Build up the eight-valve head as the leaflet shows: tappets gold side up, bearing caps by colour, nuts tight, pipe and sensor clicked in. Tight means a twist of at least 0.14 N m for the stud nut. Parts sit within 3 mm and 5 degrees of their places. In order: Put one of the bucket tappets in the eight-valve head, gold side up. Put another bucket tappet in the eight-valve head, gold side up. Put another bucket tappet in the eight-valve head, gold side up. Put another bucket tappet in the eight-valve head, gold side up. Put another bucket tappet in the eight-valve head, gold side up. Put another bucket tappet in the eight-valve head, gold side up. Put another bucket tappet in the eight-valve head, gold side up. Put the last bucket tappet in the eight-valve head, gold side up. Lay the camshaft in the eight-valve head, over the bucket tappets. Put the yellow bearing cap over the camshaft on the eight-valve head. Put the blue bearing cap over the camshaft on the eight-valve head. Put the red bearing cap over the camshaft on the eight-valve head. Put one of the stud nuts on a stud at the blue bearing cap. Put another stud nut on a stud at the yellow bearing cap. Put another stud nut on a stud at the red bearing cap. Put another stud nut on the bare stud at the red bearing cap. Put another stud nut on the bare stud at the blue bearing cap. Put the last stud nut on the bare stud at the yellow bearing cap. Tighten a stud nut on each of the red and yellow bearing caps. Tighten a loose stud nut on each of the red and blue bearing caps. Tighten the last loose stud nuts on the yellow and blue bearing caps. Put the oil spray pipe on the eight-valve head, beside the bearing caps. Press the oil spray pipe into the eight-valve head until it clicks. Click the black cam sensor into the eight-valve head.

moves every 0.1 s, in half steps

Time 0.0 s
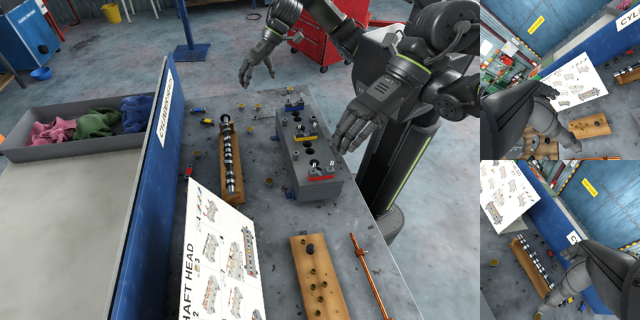C548 R507612433500600500409500459080t513490603i518589604m503590605r489590602l476588586e545568517 L549591342500600500591500541080t513510603i518411604m503410605r489410602l476412586e644565344

R502498501 L502498501
R502494501 L502494501
R502480501e498482499 L502480501e497482501
R503464502e498466499 L503464502e498464499
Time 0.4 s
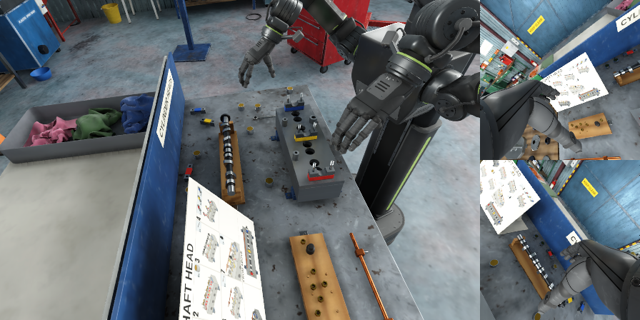C548 R507611433500600500409500459080t513490603i518589604m503590605r489590602l476588586e545567517 L549590341500600500591500541080t513510603i518411604m503410605r489410602l476412586e643564344

R503456502e498454499 L503456502e498454499
R503462502e498460499 L503462502e498460499
hold
hold
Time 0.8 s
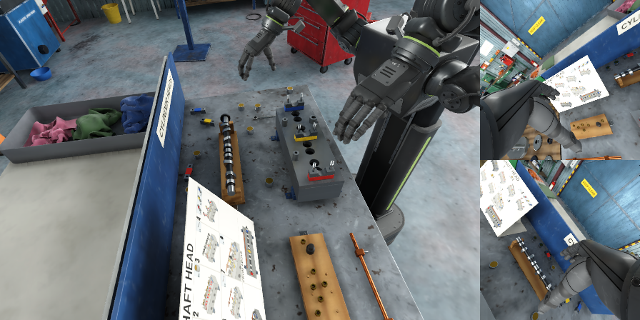C548 R507605433500600500409500459080t513490603i518589604m503590605r489590602l476588586e545561517 L549584342500600500591500541080t513510603i518411604m503410605r489410602l476412586e644558344

hold
hold
hold
hold
L504496501
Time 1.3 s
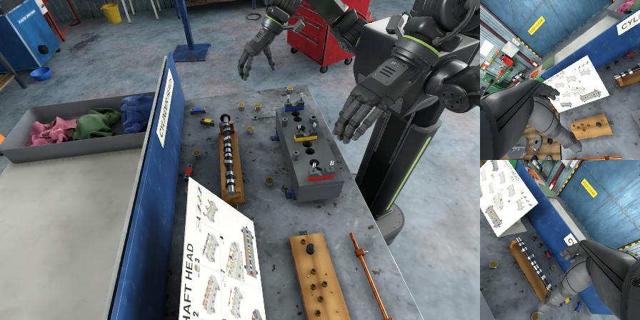C548 R507605433500600500409500459080t513490603i518589604m503590605r489590602l476588586e545561517 L549584341500600500591500541080t513510603i518411604m503410605r489410602l476412586e644557344

L510494492501496503500
L521492476504492505500
L536488457506486509500e536510493
L554484437509480511500e552516491
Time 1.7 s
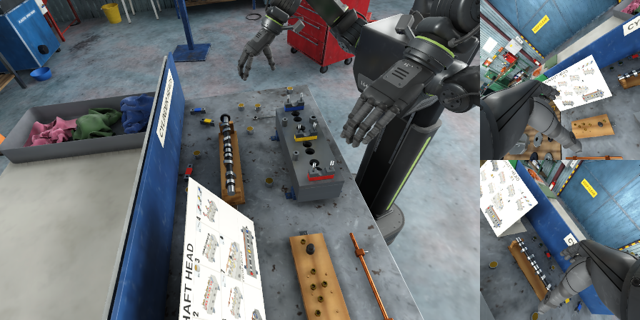C548 R507605433500600500409500459080t513490603i518589604m503590605r489590602l476588586e545561517 L551583338498600502589501545080t513510603i518411604m503410605r489410602l476412586e647559343

L569486421513474516500e567524490
L583490409517472518500e578536485
L592500402522470522500e587550481
L598514400529468524500e589566478
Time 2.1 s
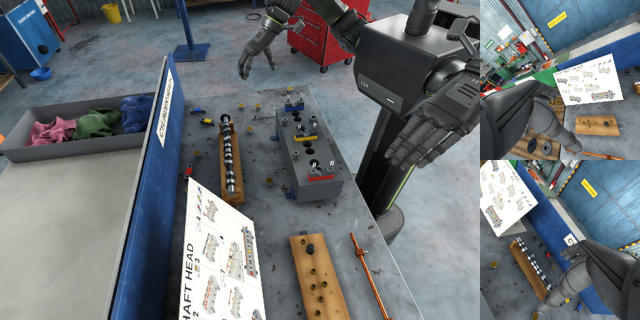C548 R507605433500600500409500459080t513490603i518589604m503590605r489590602l476588586e545561517 L565582322485598511580505560080t513510603i518411604m503410605r489410602l476412586e659564341

L598532404535470526500e587584474
L589550413542474528500e578600470
L571570427544480527500e564616466
L545586443547486527500e542624463
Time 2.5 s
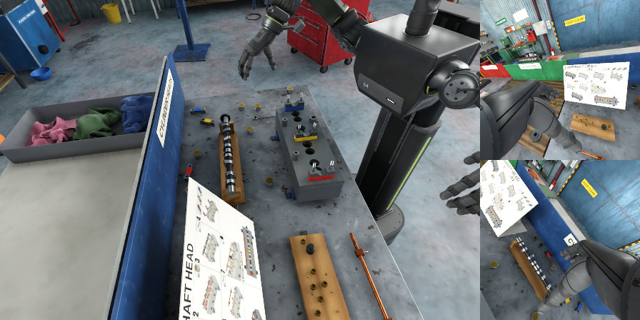C548 R507605433500600500409500459080t513490603i518589604m503590605r489590602l476588586e545561517 L578590309467590530570502571080t513510603i518411604m503410605r489410602l476412586e673579336

L514600464547496524500e517630461
L482608481542504521500e487628458
L448612499533514515500e461622454
L417610519522522507500e431610456
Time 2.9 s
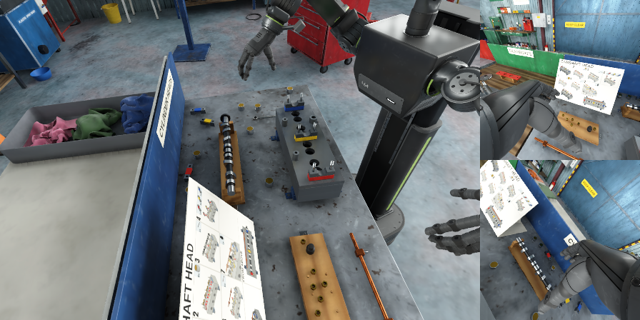C548 R507605433500600500409500459080t513490603i518589604m503590605r489590602l476588586e545561517 L576604305458577548571495570080t513510603i518411604m503410605r489410602l476412586e674600330

Re499498497 L391600540511530502500e405590458
Re501498498 L372586561498538499500e387568463
L362564581488542497500e374538469
Re499496497 L359544596478544493500e367508479
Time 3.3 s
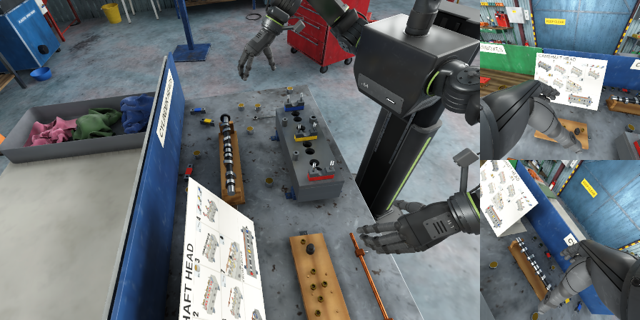C548 R507605433500600500409500459080t513490603i518589604m503590605r489590602l476588586e545560517 L555621314470576558585493553080t513510603i518411604m503410605r489410602l476412586e658613323

Re499500497 L366526600470544492500e369480487
L378510599461542491500e374460498
L396496591453538491500e386440505
R502498504 L412486578449534490500e402426514
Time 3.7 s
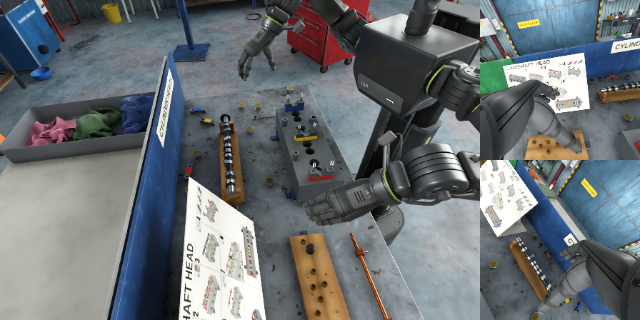C548 R507605433500600500409500459080t513490603i518589604m503590605r489590602l476588586e545560517 L536624329487588546595497532080t513510603i518411604m503410605r489410602l476412586e637609322

L429478563446528491500e412418520
L443474546446522491500e430416525
L457470532450518493500e443422527
L469468520454514493500e457426529
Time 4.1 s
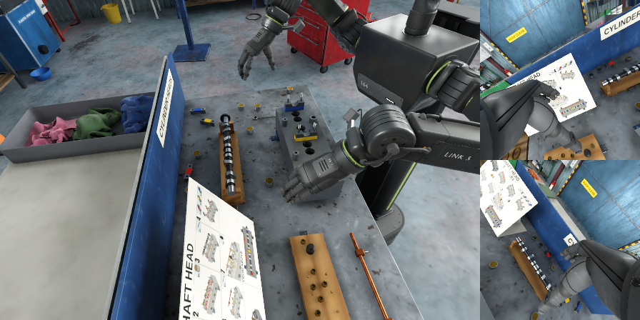C548 R507605433500600500409500459080t513490603i518589604m503590605r489590602l476588586e545560517 L526620336497598520598499520080t513510603i518411604m503410605r489410602l476412586e625595325

L479470510460510495500e468436527
L486472503467506495500e477446523
L492478502476504496500e485460519
L496486499485502497500
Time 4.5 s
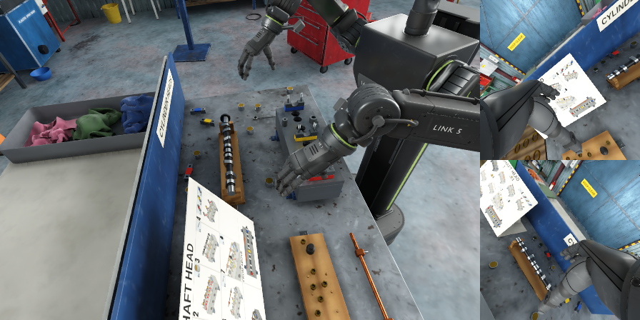C548 R507605433500600500409500459080t513490603i518589604m503590605r489590602l476588586e545560517 L524616336500600504599500517080t513510603i518411604m503410605r489410602l476412586e621586329

hold
L502496501
hold
L503498502499500502500
hold
